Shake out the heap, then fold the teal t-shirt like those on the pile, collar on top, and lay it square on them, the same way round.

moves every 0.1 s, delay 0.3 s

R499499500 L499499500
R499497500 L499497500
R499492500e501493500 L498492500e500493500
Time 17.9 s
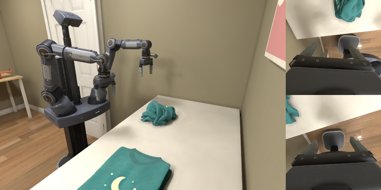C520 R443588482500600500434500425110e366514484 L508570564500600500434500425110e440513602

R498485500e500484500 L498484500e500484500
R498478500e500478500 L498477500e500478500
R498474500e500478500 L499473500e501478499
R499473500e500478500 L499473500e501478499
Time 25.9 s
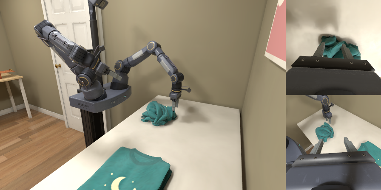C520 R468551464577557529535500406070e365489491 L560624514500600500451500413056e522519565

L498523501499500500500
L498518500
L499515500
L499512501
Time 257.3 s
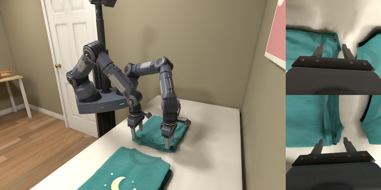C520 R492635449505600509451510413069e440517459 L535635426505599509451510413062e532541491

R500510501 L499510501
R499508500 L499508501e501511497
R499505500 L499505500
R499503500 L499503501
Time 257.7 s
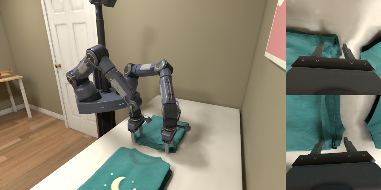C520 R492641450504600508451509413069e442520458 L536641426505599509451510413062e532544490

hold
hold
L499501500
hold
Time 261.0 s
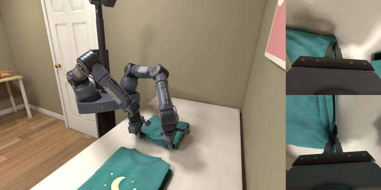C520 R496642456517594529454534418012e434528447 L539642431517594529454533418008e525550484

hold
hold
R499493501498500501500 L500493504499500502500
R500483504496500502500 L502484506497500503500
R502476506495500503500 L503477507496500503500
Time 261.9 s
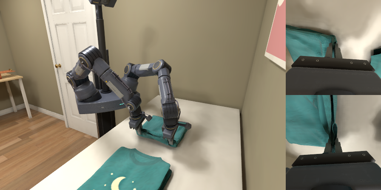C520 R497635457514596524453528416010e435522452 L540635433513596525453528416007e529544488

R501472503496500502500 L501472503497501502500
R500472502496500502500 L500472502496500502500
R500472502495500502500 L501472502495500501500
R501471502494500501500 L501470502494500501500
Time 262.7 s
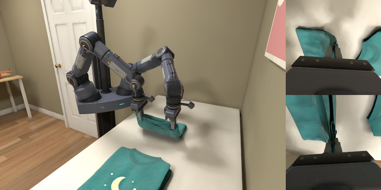C520 R498611460508599510451513414010e433503467 L541611435508599511451513414007e535523502

R500470500494501501500 L501469500494500501500
R500469499494500501500 L500469500494500501500
R499469499494500501500 L499469499494500501500
R498467498494500501500 L498467497494500501500
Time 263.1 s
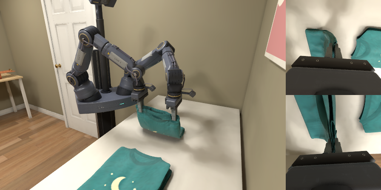C520 R498598459507600501450505413010e430496474 L542598435507600502451505413007e536516509

R497466496495500501500 L498466495493501501500
R496465493495500501500 L497465493493501501500
R495464491495500501500 L496464491493500501500
R494466489495500500500 L494466489493500501500
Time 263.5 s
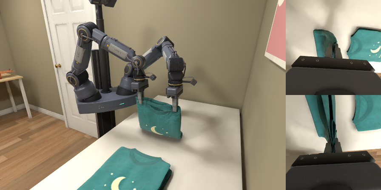C520 R498586459506600494451498413010e428492478 L542586434505600494451498413007e536511513

R493467487495500500500 L493466487492500501500e498496503
R492471486495500500500 L493470486492500501500
R492474485495500501500 L493474485492500501500
R491478482495501501500 L491479482493501502500
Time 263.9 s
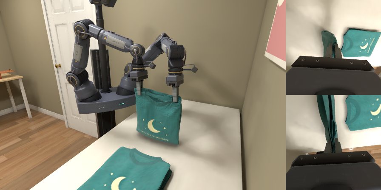C520 R496570453505599487451491414010e421487482 L540571429503598483450486414007e534506517

R489482479495501501500 L489482479493501502500
R487484475495500501500 L487484475493500502500
R486486475495500501500 L487486475493500502500
R488489479494500500500 L488489479493500502500
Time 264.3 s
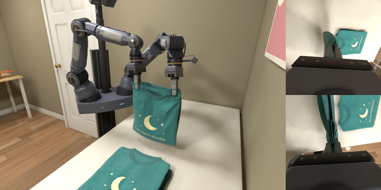C520 R493561446504598480450484415009e418486483 L537561421500596473450476417007e532506516

R491492485494500500500 L491492484494500502500
R495496493 L495495492496500501500
hold
R499499500
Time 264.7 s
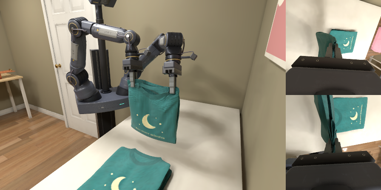C520 R488556437503596473450478416009e415485482 L532557412497593464451467419007e530507512

hold
hold
hold
hold
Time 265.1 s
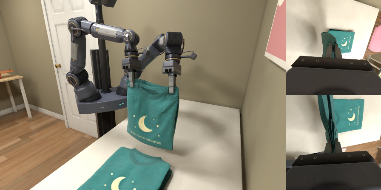C520 R488556436503596472451477416009e415485482 L532556411497593463451466420007e530507512

hold
hold
hold
hold
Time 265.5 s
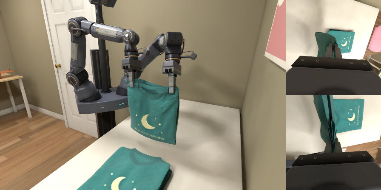C520 R488556436503596472451477416009e415485482 L532556412497593463451466420007e530507512

hold
hold
hold
hold
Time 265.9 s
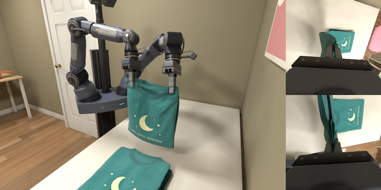C520 R488556436503596472450477416009e415485482 L532556412497593463451466420007e530507512

hold
hold
hold
hold
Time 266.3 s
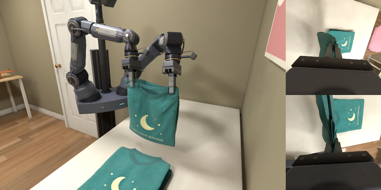C520 R488556436503596472451477416009e415485482 L532556412497593463451466420007e530507512

hold
hold
hold
hold
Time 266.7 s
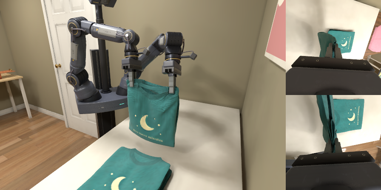C520 R488556436503596472451477416009e415485482 L532556412497593463451466420007e530507512

B502497500
B506491500
B512483500
B517475500
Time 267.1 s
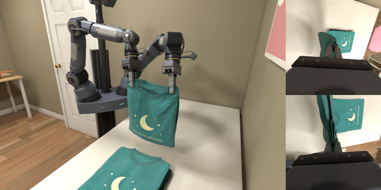C520 R488556436503596472450477416009e415485482 L532556412497593463451466420007e530507512

B522467500
L498499500 B527460500
B532454500
B535449500
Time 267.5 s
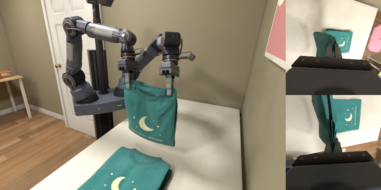C520 R483556427503596472451477416009e411485475 L527557403497593463451466420007e526507505

B537447500
B539443501
B540442501
B541440500
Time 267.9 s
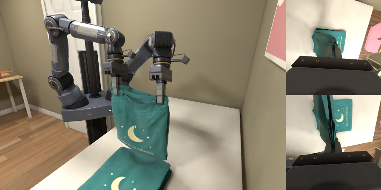C520 R470556403503596472450477416009e397485450 L513557379497593463451466420007e512507479

B540442500
B538445500
B535449500
B532453500
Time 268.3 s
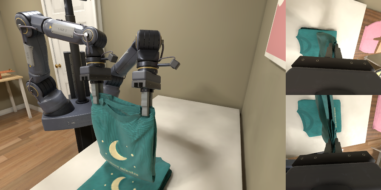C520 R455556378503596472451477416009e382485424 L499557353497593463451466420007e497507454

B528459501
B523466500
B519473500
B513481500
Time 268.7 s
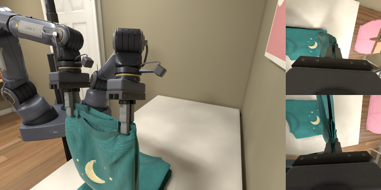C520 R443556357503596472451477416009e370485403 L487557332497593463451466419007e485507433

B507489500
hold
hold
hold
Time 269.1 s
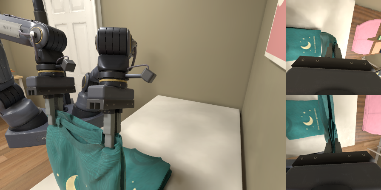C520 R437556347503596472451477416009e364485394 L481557323497593463451466419007e480507424

hold
hold
hold
hold
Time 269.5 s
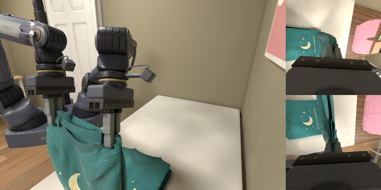C520 R438556348503596472451477416009e365485394 L482556324497593463451466419007e480507424

R499499501 L499499501
hold
hold
hold
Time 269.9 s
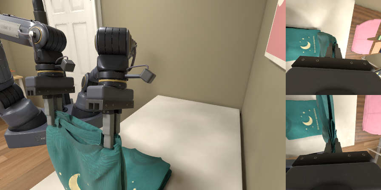C520 R438556348503596472451477416009e365485394 L482557323497593463451466419007e480507424

hold
hold
hold
hold
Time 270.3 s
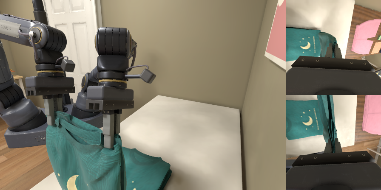C520 R438556348503596472451477416009e365485394 L482557323497593463451466419007e480507424

hold
hold
hold
hold
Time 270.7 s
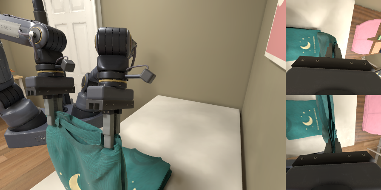C520 R438556348503596472451477416009e365485394 L482557323497593463451466419007e480507424

hold
R499500501 L499500501
R499505500 L500505500
R500511499 L501511499
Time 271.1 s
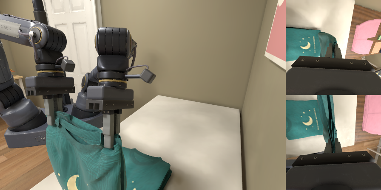C520 R438556348503596472451477416009e365485394 L482557323497593463451466419007e480507424

R501515499 L501514498
R501515499 L501514498
R500514500 L500513500
R500515501 L500514501
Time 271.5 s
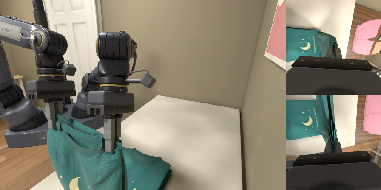C520 R438561347503596472451477416009e366486393 L482561323497593463451466419007e480508423

R501515503499500501500 L501515503499500501500
R502515506498501502500 L503515506498500502500
R505515512497501502500 L505515512498500502500
R507515517497500503500 L507515516498500502500
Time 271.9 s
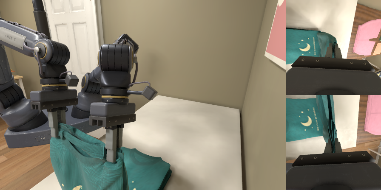C520 R439567347502596472451476416009e368487392 L483567323497593463451466420007e482510423

R510516521497500503500 L509515520498501502500
R512517523497501503500 L512516523498501502500
R512516525497501502500 L513516525498500502500
R512516526497500502500 L513517527498500502500e515503523
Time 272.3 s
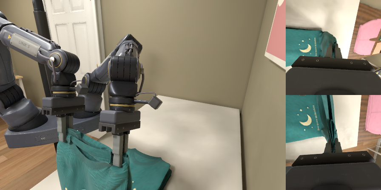C520 R442574353498595468451471418009e375488395 L486574329494591460452462421007e487509430

R512517526497500503500 L512516526498501502500
R512517524497500503500 L511517524499501502500
R511517523498500503500 L511518522499500503500
R510518521498501503500 L510518521499500503500
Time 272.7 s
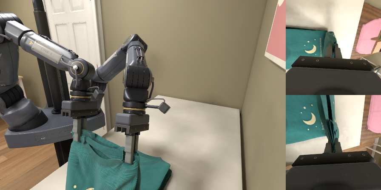C520 R448582364494593464452466419009e383491401 L492581339491590458453459422007e492509440

R510519522498501503500 L510518521499501503500
R510519523498501503500 L510519523499501502500
R510519523498500503500 L511519523499501502500
R510519522498500503500 L511518522499500503500
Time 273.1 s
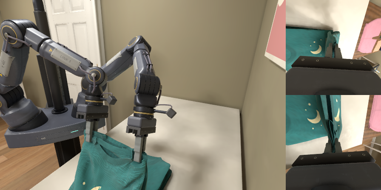C520 R453589372490592462453461421009e390495404 L497589347487589457454456423006e495511445

R510520522498501503500 L511519522499500503500
R511520522498501503500 L511520522499501503500
R510519521498500503500 L509519521499501503500
R510519521498500503500 L510520521498500503500
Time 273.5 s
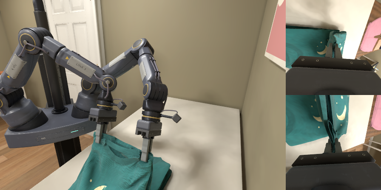C520 R458597381485590459454457422009e399501410 L502597356483588456455453424006e500514453

R510519521498500503500 L510519521498500502500e511517518
R510520522 L510520522499501502500
R511522523499501502500 L511521522499501502500
R511522522498501502500 L511521522498500503500
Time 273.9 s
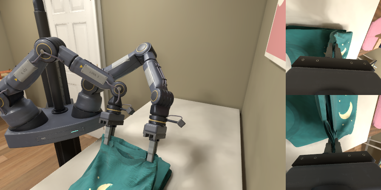C520 R464607391480588457456452424009e409512418 L507607366479586454457449425006e505520462

R510521521498500502500 L510520521498500503500
R508518519499500502500 L509518519
R506513515499500502500 L506513514499501502500
R503508509499500502500 L504508509498500502500
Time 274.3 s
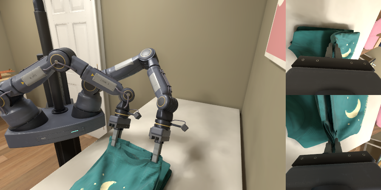C520 R469616400477586455457449425009e416523424 L513616375475584452458446427006e509528469

R501503504 L501503505499500501500
hold
hold
hold
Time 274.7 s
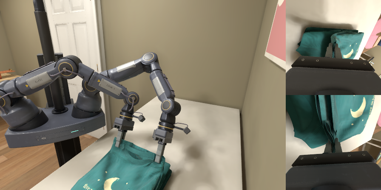C520 R471620404474585454458447426009e419530426 L515620380473583451460444428006e510532473

R498499501499500500500
hold
hold
hold
L499499500
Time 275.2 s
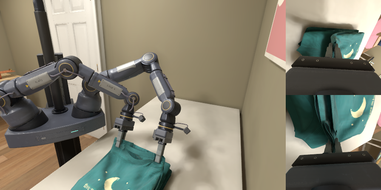C520 R471620404474585454458447426009e419530426 L515620380473583451459444428006e510532473

hold
hold
R499499500
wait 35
R498499499 L498499499 B499501500
R497499498 L497499498 B498502500
R496499496 L496499496 B497504500
R495499494 L495499494 B496506500
